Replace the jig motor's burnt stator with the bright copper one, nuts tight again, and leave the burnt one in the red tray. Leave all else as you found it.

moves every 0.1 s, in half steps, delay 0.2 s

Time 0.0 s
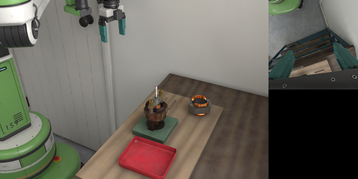C533 R476614529500600500568500573094e402566566

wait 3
Re499496501
Re500492503
R500502500e500490503
Re500490503
Re500488503
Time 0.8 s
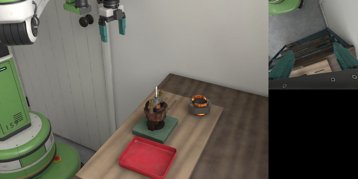C533 R476614529500600500568500573094e402565566

Re500486503
Re500486503
Re497482503
Re497482503
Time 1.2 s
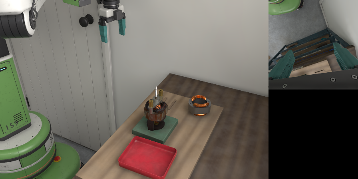C533 R476614529500600500568500573094e402562567

Re500486503
Re500484503
Re500480503
Re500478503
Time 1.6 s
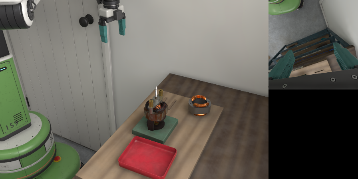C533 R476614529500600500568500573094e402558567

Re500480503
Re499480501
Re499482501
Re497490500
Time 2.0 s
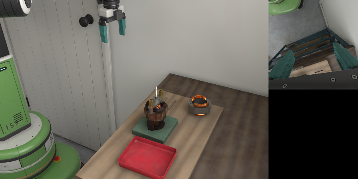C533 R476614529500600500568500573094e403554567

Re499488499
Re501484499
R500498500e500484500
Re501490499
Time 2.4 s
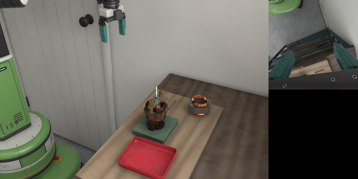C533 R476614529500600500568500573094e403551567

hold
Re500494500
Re500496500
hold
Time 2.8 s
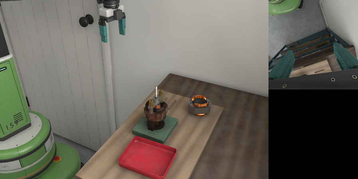C533 R476614529500600500568500573094e403550567

hold
hold
hold
R502494496500522500460
R505490488500548500460
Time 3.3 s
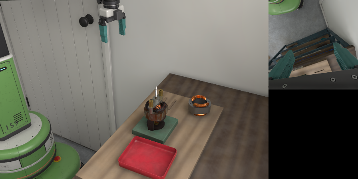C533 R476614529500600500568500573094e403549567

R518488466500574500460
R532488445500590500500e563486495
R543488425500592500460e589482488
R549490414500588500460
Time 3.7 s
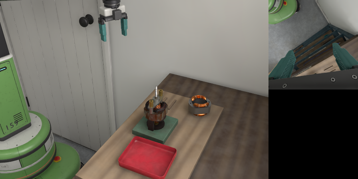C533 R477613526500600500587500549086e406548567

R551492407500580500460
R552494408500574500460
R552496408499568499500
R552498408499566499500e599494455
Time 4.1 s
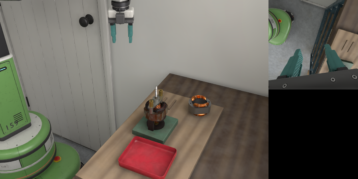C533 R488611506499600500598501481053e432546562

R551498407500564500500
R551500407500564500500
R552502408499564499500
R552500408499566499500
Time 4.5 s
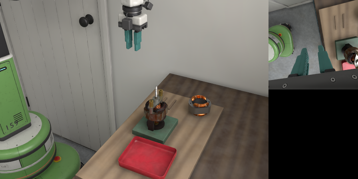C533 R498610489499600500581501442021e448545554

R552500408499568499500e577530427
R552502408499572499500e570548422
R551506410500582497500e562550422
R549508414501588499500e557530420
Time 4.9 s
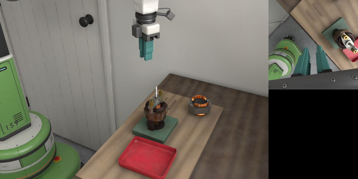C533 R511611467500600500539500408019e469552535

R540510430500588500500e544512435
R529510451500584500500e530500452
R516508473499568499500e517496471
R507506486499548499500
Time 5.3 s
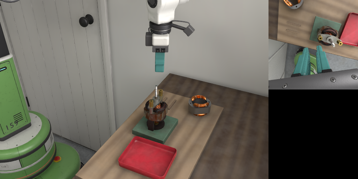C533 R520613451499600500478500403019e479556521

R502504496499526499500
hold
hold
hold
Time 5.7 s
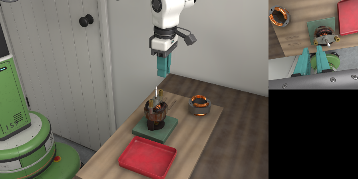C533 R522614448500600500450500413019e480555520

R492514499
R486532496
R488546495
R495550497
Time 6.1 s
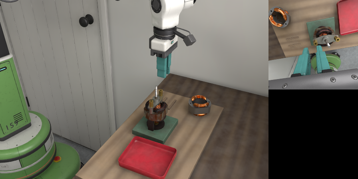C533 R520616448500600500450500414019e480557520

R497548500
R499540501
R500532500
R500524500
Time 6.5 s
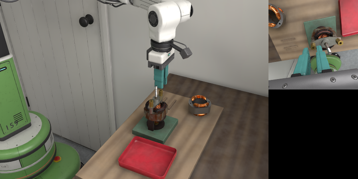C533 R519626447500600500450500414019e479563519

R500514500
hold
hold
hold
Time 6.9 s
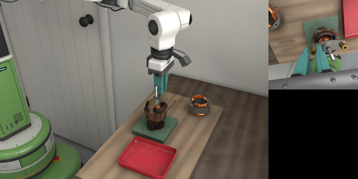C533 R519631447500600500450500414019e478565519

hold
hold
R499498499
hold
R500498500
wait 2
R500498500500498500482
hold
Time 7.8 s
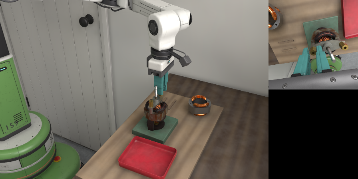C533 R519630447500600500450500414019e478565519

hold
hold
hold
hold
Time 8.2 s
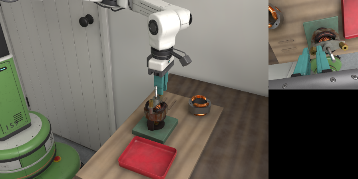C533 R520630447500600500451500413018e478565519

hold
hold
R499500501500494500500e503492500
R500500500500458500500
R500500500501416501500
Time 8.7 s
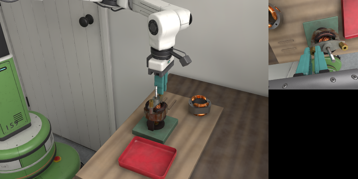C533 R519630447500600500451500413012e478564519

R500500500501396501500
R500500500500392500500
R500500500501392499500e494516500
R500500500501392499500
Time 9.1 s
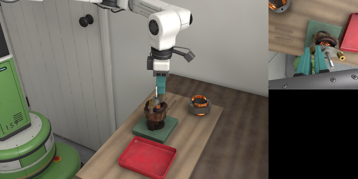C533 R519630447500600500507500400012e478568518

R500500500500392500500
R500500500500392500500e493520498
R500500500500392500500
R500500500500392500500
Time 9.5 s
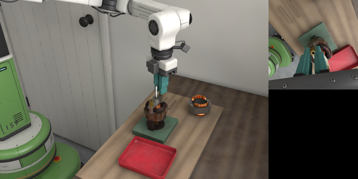C533 R519630447500600500575500434012e477572518

R500500500500392500500e493524495
R500500500500392500500
R500500500500392500500
R500500500500392500500e492526494
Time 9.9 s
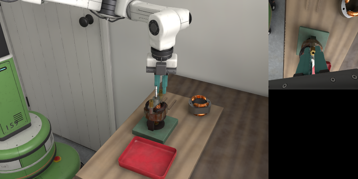C533 R519630447500600500600500497012e475576517

R500500500500392500500
R500500500500392500500
R500500500500392500500e495512497
R499500501500392500500e499500501
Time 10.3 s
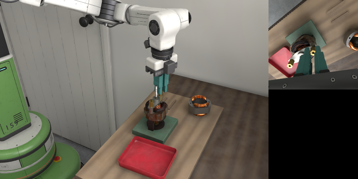C533 R520630447500600500573500568012e474581515

R499500501500392500500e499502499
R499500501500392500500e500500500
R500500500500392500500e500500500
R500500500500390500500e501496501
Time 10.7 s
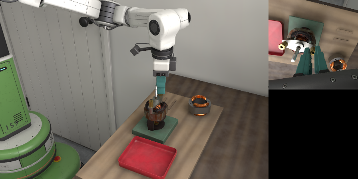C533 R520630447500600500494500600012e473583515

R500500500500390500500e499504499
R500500500500392500500e501498501
R500500500500392500500e499504499
R500500500500400500510e499504499
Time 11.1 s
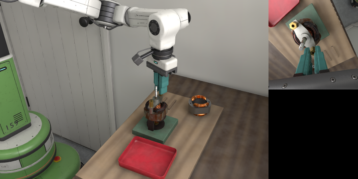C533 R520630447500600500431500573012e473583515

R500500500500436500507
R500500500500474500500
hold
hold
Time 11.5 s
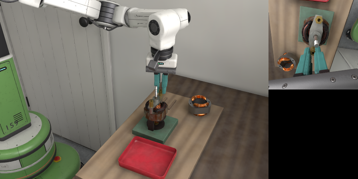C533 R519630447500600500401500516012e473584515

R499500501
hold
hold
hold
